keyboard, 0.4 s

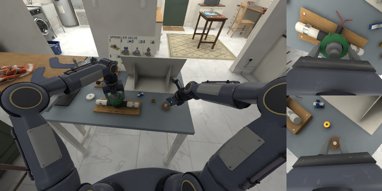R 153 534 470, -36 82 44, 78 0 63, 33. L -169 514 475, 0 100 0, 97 0 23, 83. Base. Head -6 46. Camera 604, 0 72 70, 100 0 0

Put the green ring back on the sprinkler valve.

L> z21
